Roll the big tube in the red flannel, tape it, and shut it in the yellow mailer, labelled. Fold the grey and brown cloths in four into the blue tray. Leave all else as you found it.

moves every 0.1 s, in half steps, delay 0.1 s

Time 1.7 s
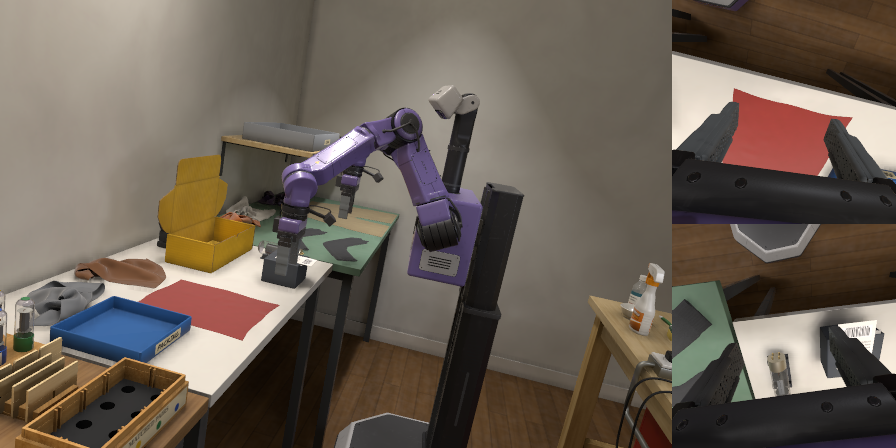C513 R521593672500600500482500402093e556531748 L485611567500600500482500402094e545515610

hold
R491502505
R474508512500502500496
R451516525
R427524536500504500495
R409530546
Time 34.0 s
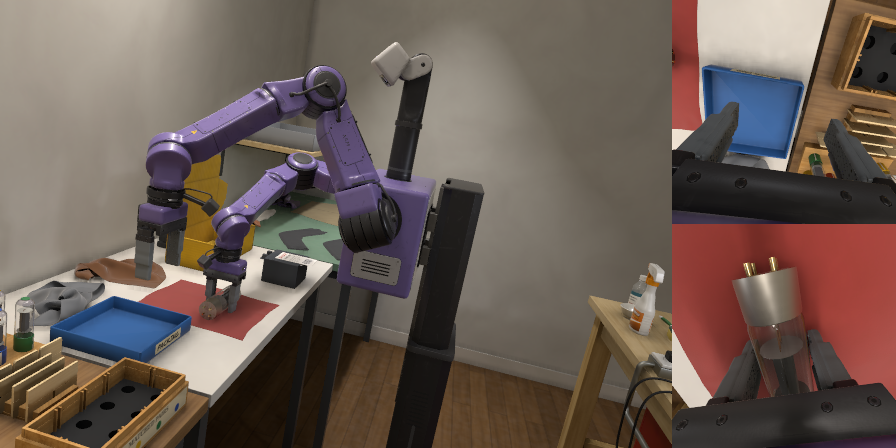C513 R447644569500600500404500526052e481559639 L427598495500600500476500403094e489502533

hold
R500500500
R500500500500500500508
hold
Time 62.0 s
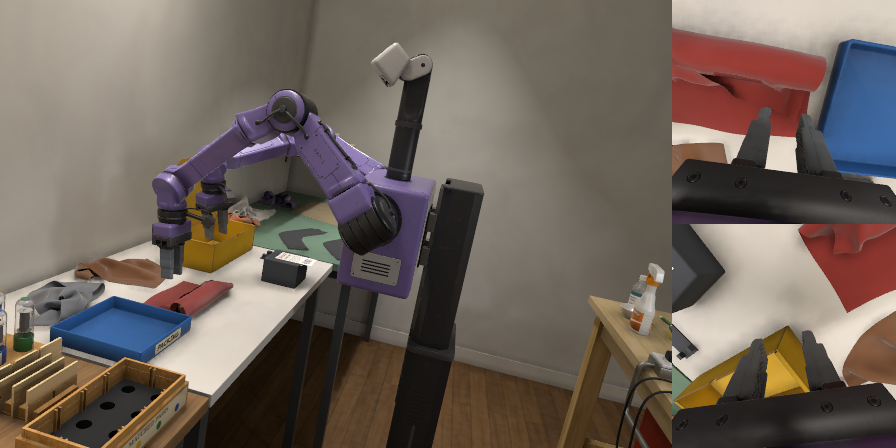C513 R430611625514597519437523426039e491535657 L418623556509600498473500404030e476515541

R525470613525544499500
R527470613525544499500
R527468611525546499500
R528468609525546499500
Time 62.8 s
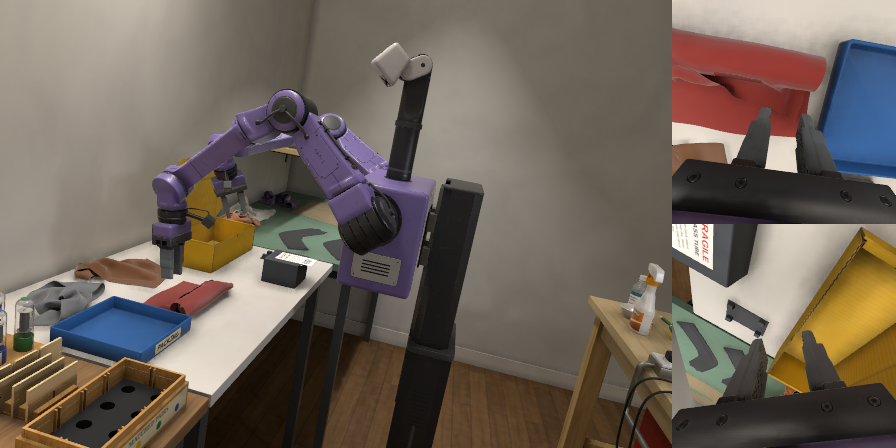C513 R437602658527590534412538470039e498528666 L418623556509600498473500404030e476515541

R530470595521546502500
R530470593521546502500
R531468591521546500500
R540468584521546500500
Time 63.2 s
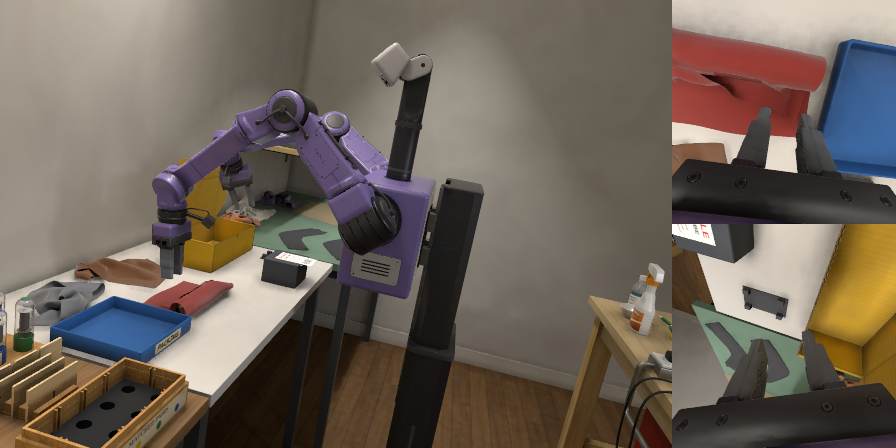C513 R442597675536586536408538500039e502526669 L418623556509600498473500404030e476515541

R548466578519546501500
R555462571519546501500
R558462570517548501500
R560460568517548501500
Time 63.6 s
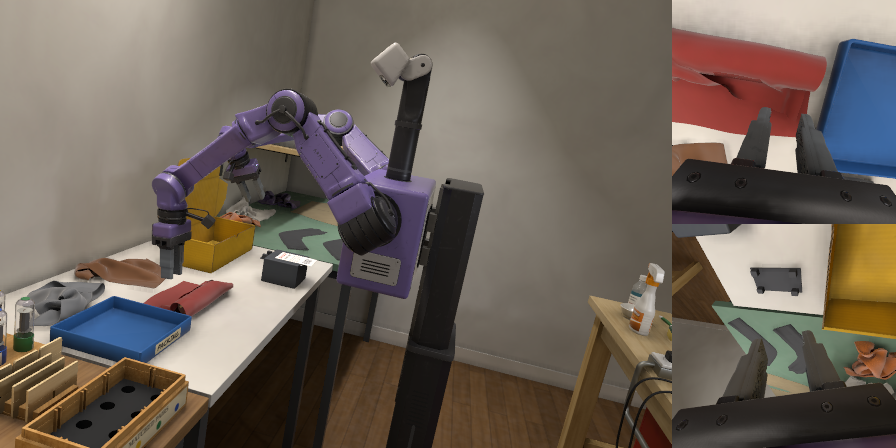C513 R448592686543583535410537523039e505524672 L418623556509600498473500404030e476515541

R560462568517548501500
R561462563516548499500
R562464561516548499500
R565466556516548499500
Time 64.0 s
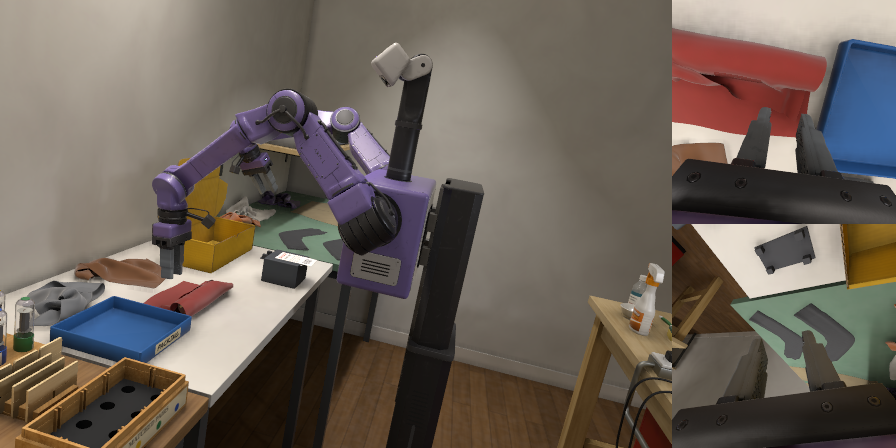C513 R457586696551581530419533549039e510521675 L418623556509600498473500404030e476515541

R565468552515548500500
R568470547515548500500
R567472545515548500500
R567472545514548498500
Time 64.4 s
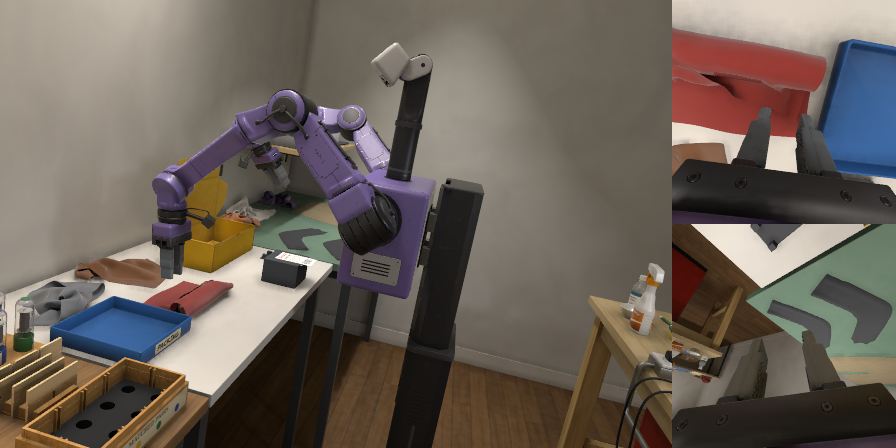C513 R467581705558579522435528570039e516519678 L418623556509600498473500404030e476515541

R567474543514548498500
R568476538512550499500
R568480532512550499500
R569484528510550497500
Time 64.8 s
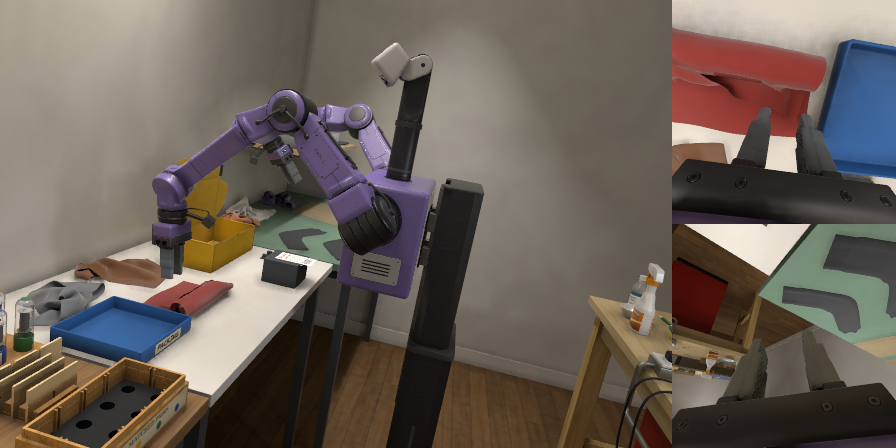C513 R479577712563577511458522588039e523517681 L418623556509600498473500404030e476515541

R568486526510548497500
R568486526509548495500
R566486524509548495500e531488507
R556488521509542495500e524488503
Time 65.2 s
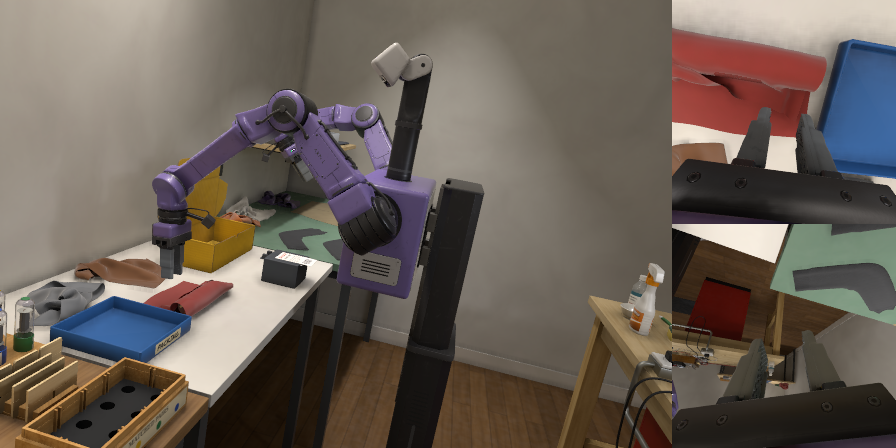C513 R488575716565576500479518596039e528516683 L418623556509600498473500404030e476515541

R544490516508534498500e518488499
R528494510504522499500
hold
hold
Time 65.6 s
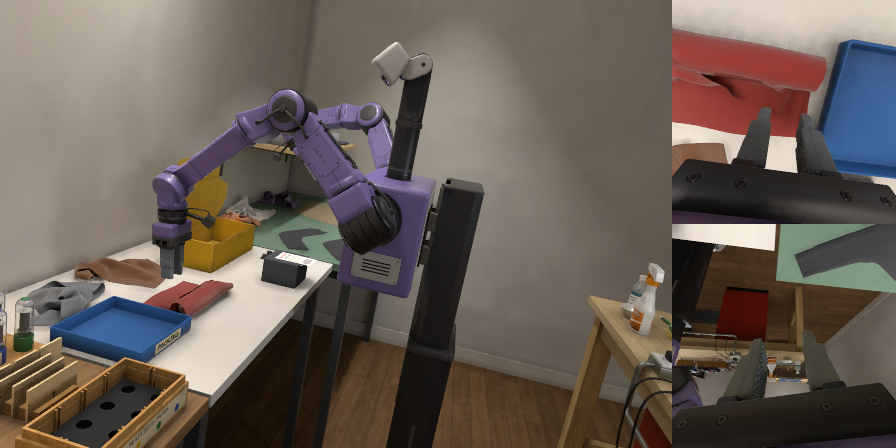C513 R496573719565575490499514599039e531514684 L418623556509600498473500404030e476515541

hold
hold
L512500505501500502506
L527502513501500504519
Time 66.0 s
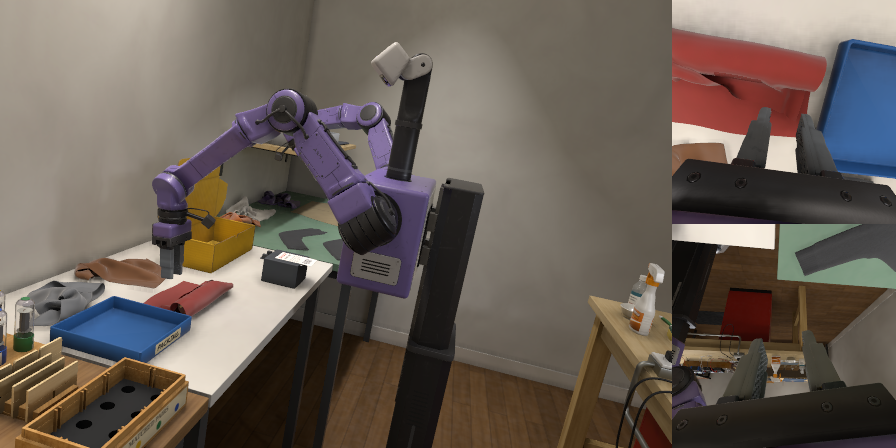C513 R496573719565575488502514599039e531514683 L418623556509600498473500404034e476515541

L547502526502500508500e532476509
L563504536501500510513e540468507
L573504541501500510500e542466500
L576506544503500510504e542468500
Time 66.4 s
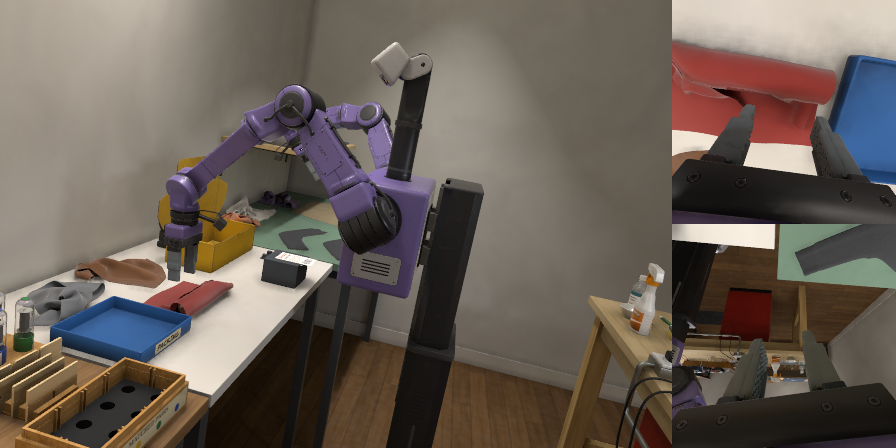C513 R496573719565575488501514599039e531514683 L424623560505600498474500404062e480512542

L573516543502500508500e534478502
R499498498 L568526538504500505500e522486504
L557534531501500504500e508498506
L542534523e500502508
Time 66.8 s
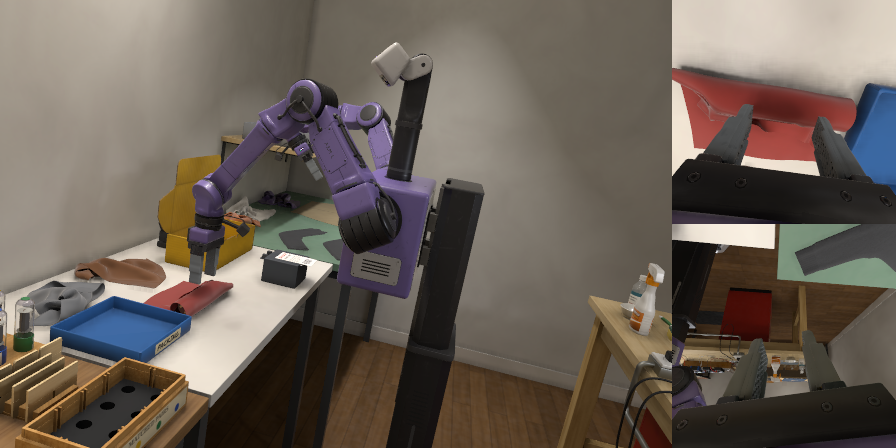C513 R496573719565575488501514599039e531514683 L436626566501600500474500404066e486508543

L527524515e498504509
Le500504506
hold
L502502501
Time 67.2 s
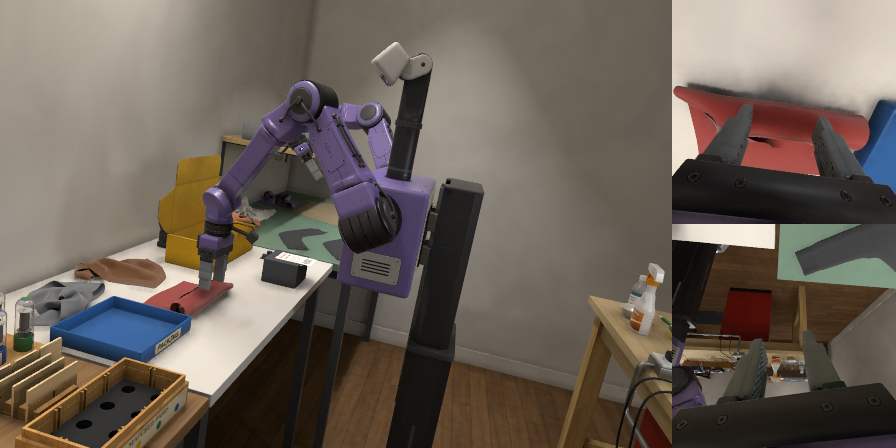C513 R496573719565575488501514599039e531514683 L440630569500600500474500404066e486509544

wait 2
L500504500
L500506500
L500512500
L500516500
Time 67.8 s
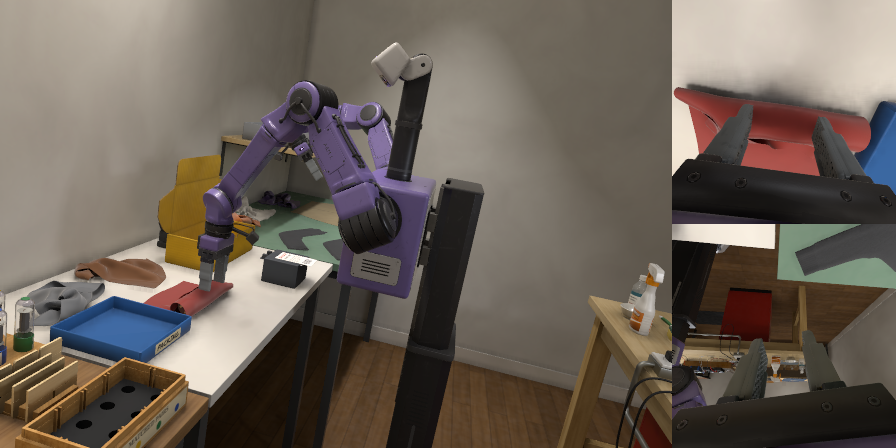C513 R496573719565575488501514599039e531514683 L440630569500600500474500404066e486509544

L498518501
L494516502
L490510501
L484502503
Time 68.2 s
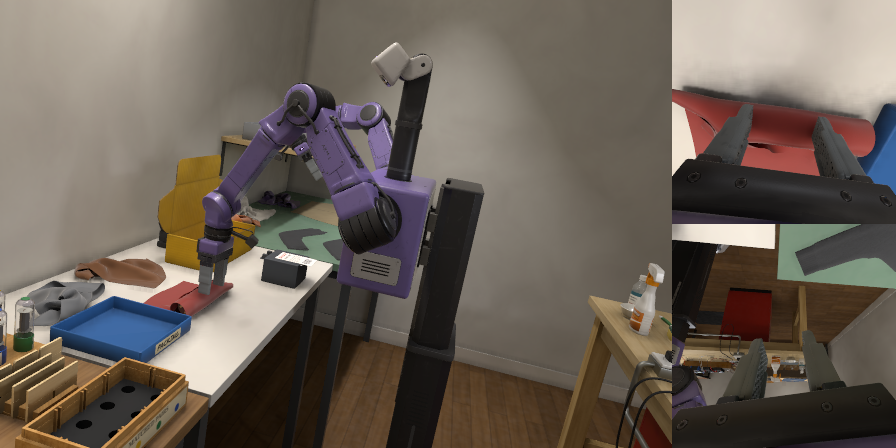C513 R496573719565575488501514599039e531514683 L440633569500600500474500404066e484511545

L480498504
L479496506
L479498506
L479498506
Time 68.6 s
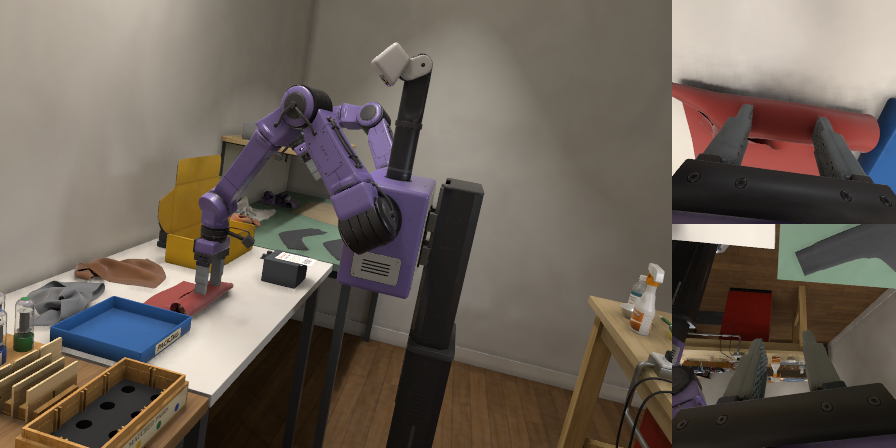C513 R496573719565575488501514599039e531514683 L437633569500600500474500404066e483512545

L482498503
L485498505
hold
hold
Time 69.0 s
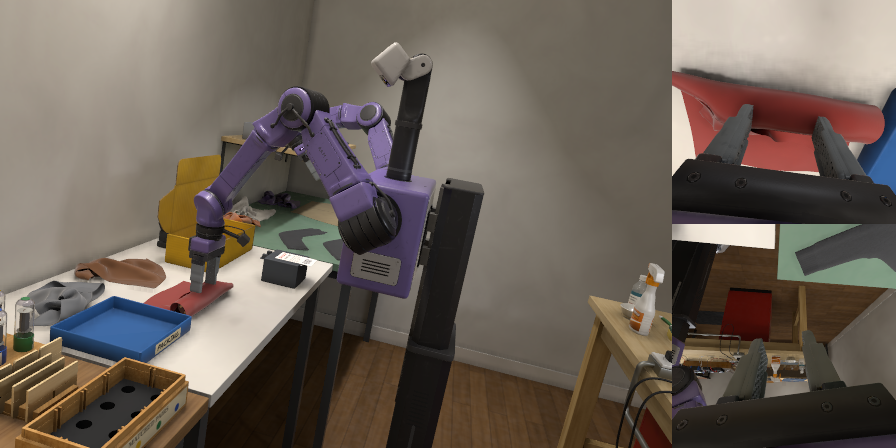C513 R496573719565575488501514599039e531514683 L434633570500600500474500404066e482513545

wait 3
L501502498
L503502497
L503504497
L504504499
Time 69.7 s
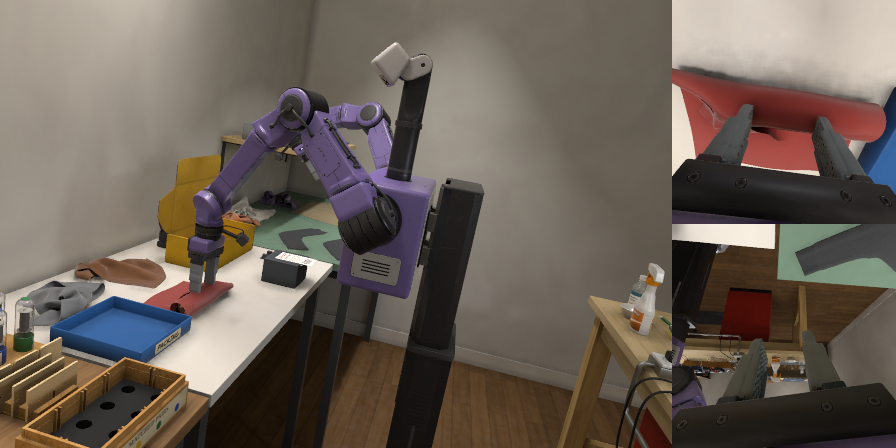C513 R496573719565575488501514599039e531514683 L434633570500600500474500404066e481513546

L504504499
hold
hold
hold
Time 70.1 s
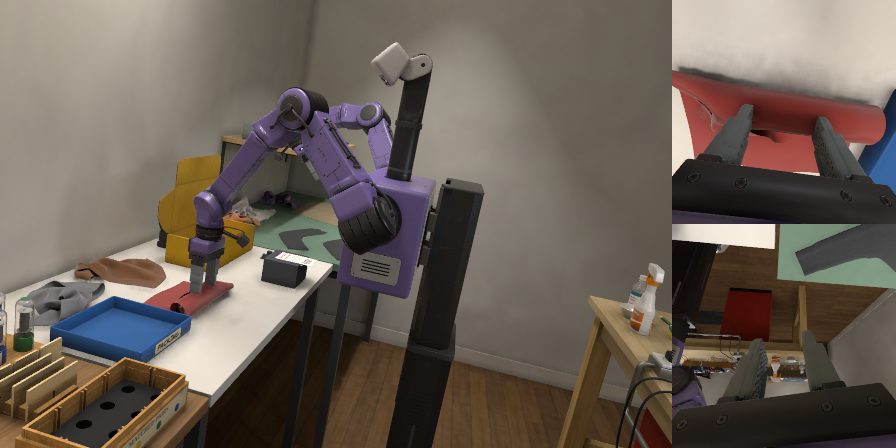C513 R496573719565575488501514599039e531514683 L434633570500600500474500404066e481513546

R500500500
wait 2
L496502501
L492502502
L487502504
L483502505
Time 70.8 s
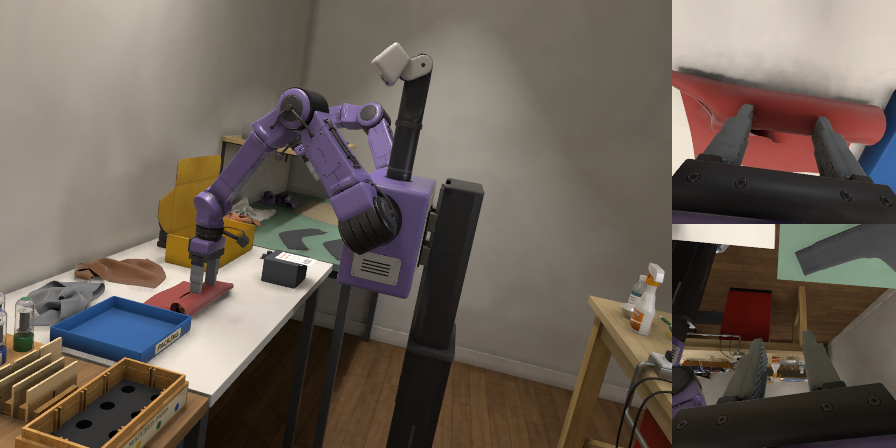C513 R496573719565575488501514599039e531514683 L434633570500600500474500404066e481513545

L478502504
L478502504
L478502504
L479502506
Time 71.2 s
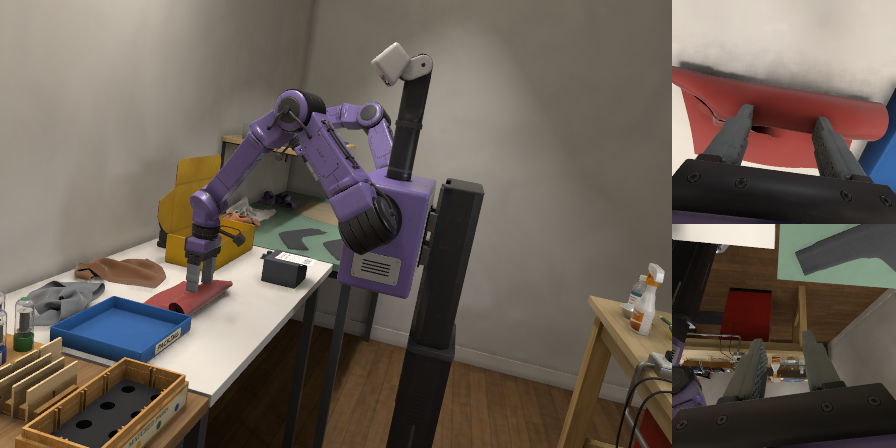C513 R496573719565575488501514599039e531514683 L431633571500600500474500404066e480515545

L478502504
L476502505
L476502505
L477500507
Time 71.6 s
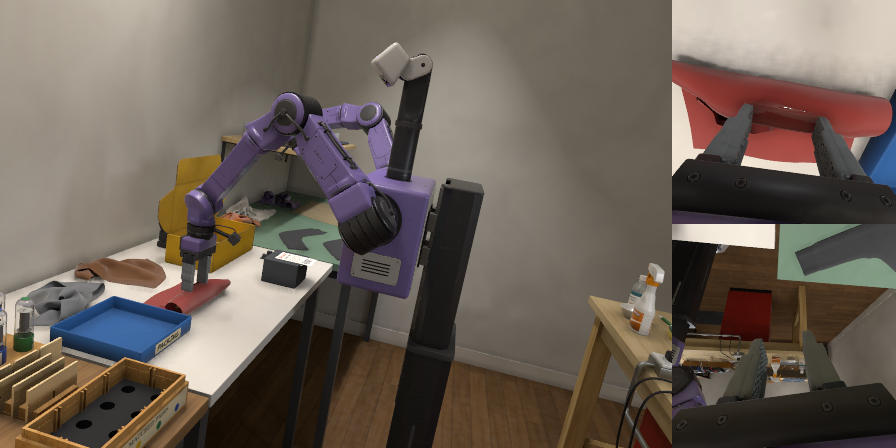C513 R496573719565575488501514599039e531514683 L428633572500600500473500404066e478516546

L477502507
L477502507
L477502507
L478502504
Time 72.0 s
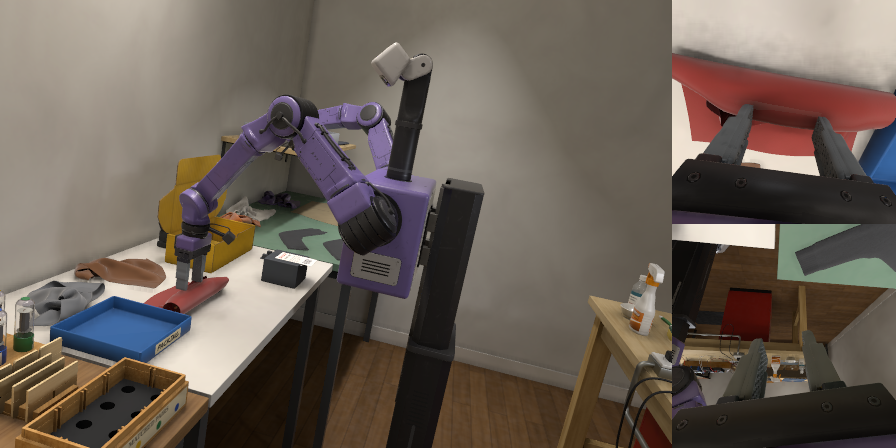C513 R496573719565575488501514599039e531514683 L425633573500600500474500404066e476518546

L482502503
L486502502
L490502503
hold
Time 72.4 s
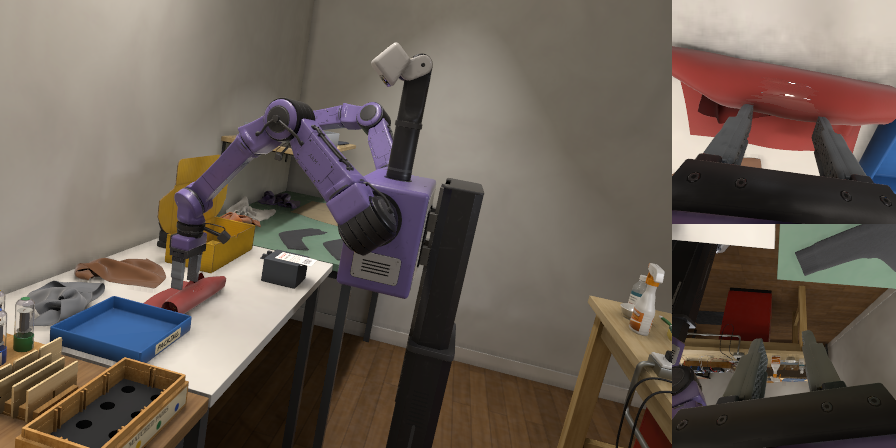C513 R496573719565575488501514599039e531514683 L422634574500600500474500404066e475520546

hold
hold
hold
L504492499
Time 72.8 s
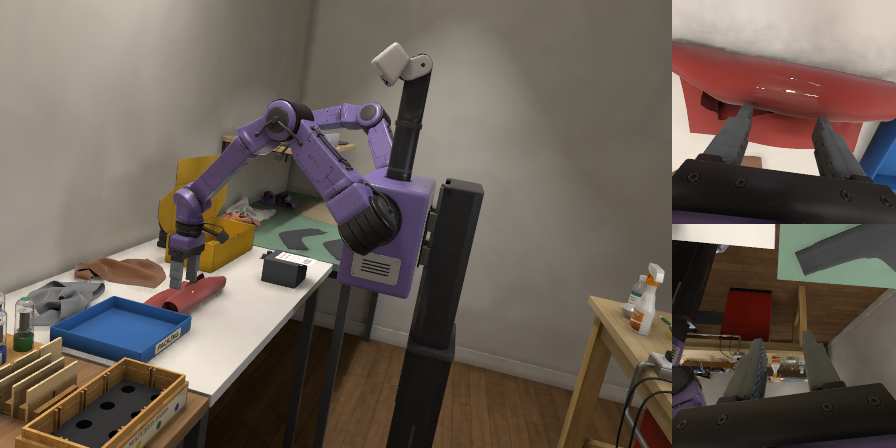C513 R496573719565575488501514599039e531514683 L421634574500600500474500404066e475521547

L508484498
L517478495
L527476492
L536480489
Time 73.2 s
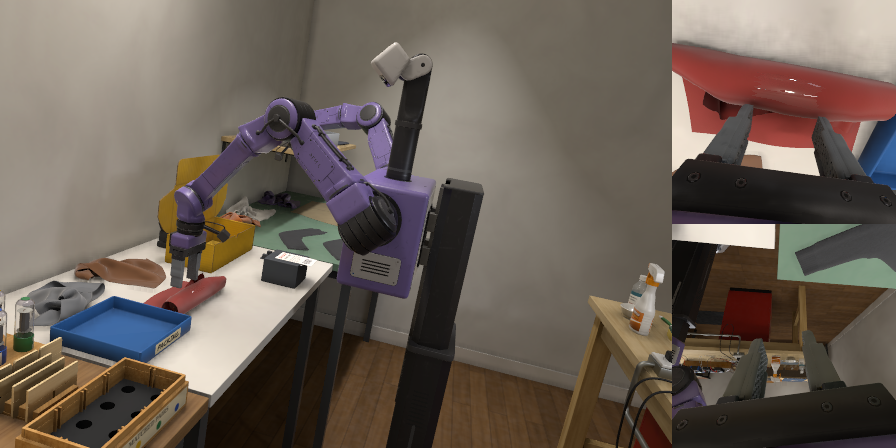C513 R496573719565575488501514599039e531514683 L422632573500600500474500404066e477518546

L545484489
L549494488
L548504486
L542508488
